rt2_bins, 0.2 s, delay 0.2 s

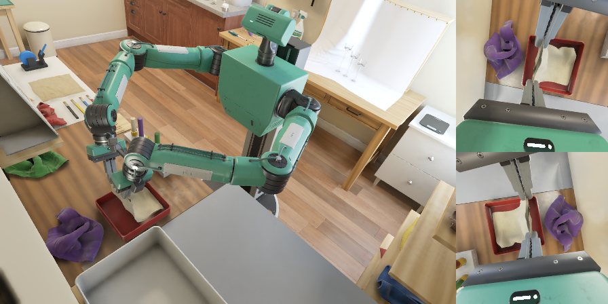R 751 -15 981, 16 38 -91, 99 0 17, 2. L 753 78 984, 17 -26 -95, -99 -1 -17, 2. Base. Camera 988 639 1727, -58 -46 -67, -71 69 14

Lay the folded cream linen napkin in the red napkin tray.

0 134 128 120 128 125 128 255 134 128 119 128 126 128 255 128 128 128
